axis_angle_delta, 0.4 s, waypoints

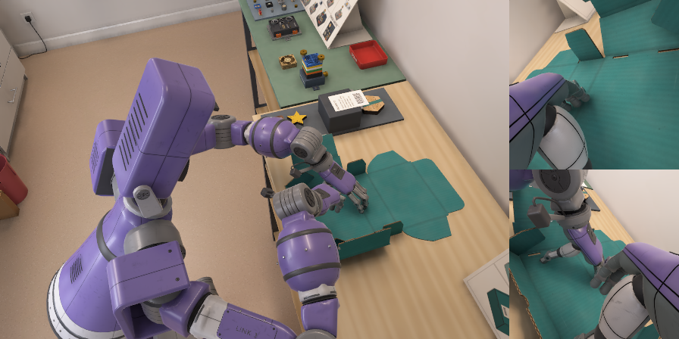R 470 -76 997, 3 2 -100, 88 47 3, 63, tips 15 8 124, 21 86 125, 4 86 125, -13 86 122. L 579 15 868, 2 -1 -100, -66 75 -2, 96, tips 15 24 117, 21 -117 118, 4 -117 118, -12 -117 115. Base. Camera 200 -595 1898, 15 62 -77, 93 -34 -10

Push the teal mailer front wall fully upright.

right position: -0.6 2.4 -1.8; rotation: -0.05 0.14 -0.99 11.5; gripper: 6.3; thumb: 0.0 0.0 0.0; index: 0.0 0.0 0.0; middle: 0.0 0.1 0.0; ring: 0.0 0.0 0.0
left position: 0.0 0.1 -0.7; rotation: 0.49 0.87 0.05 1.0; thumb: 0.0 0.0 0.0; index: 0.0 0.0 0.0; middle: 0.0 0.0 0.2; ring: 0.0 0.0 0.0
base: 0.0 0.0 0.0
